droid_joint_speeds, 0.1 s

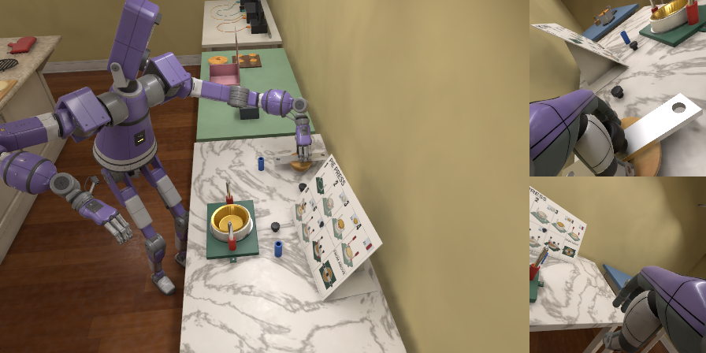R joints 60 106 -55 130 29 -21 70, 452 -356 1068, 42 6 -91, 90 12 42, 40, tips 15 20 124, 21 74 126, 4 74 125, -13 74 121. L joints 68 52 -24 46 86 -76 -67, 544 477 917, 0 0 -100, -74 67 0, 58, tips 15 -10 124, 21 -83 125, 4 -84 125, -13 -84 122. Torso joints 469. Base. Camera 1238 -618 1920, -48 58 -66, 77 63 -1

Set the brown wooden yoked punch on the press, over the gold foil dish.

[0.00, 0.00, 0.00, 0.00, 0.00, 0.00, 0.00, 0.59, 0.000, 0.000, 0.000, 0.000, 0.000, 0.000, 0.000, 0.000, 0.000, 0.000, 0.000, 0.000, -0.01, -0.02, 0.00, -0.06, 0.00, 0.02, -0.05, 0.39, 0.000, 0.000, 0.000, 0.000, 0.000, 0.000, 0.000, 0.000, 0.000, 0.000, 0.000, 0.000, 0.000, 0.000, 0.000, 0.00]
